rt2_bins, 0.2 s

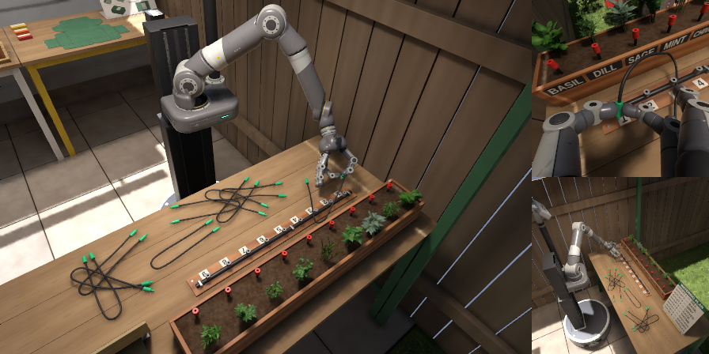R 608 388 928, 78 -15 -61, -31 -93 -18, 4, tips 0 -16 159, 30 95 176, 0 11 161, -30 95 176. Base. Camera 1258 -405 1873, -59 39 -70, 52 85 4

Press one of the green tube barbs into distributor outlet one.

0 141 130 121 100 93 132 255 128 128 128 128 128 128 128 128 128 128 128 128 128 128 128
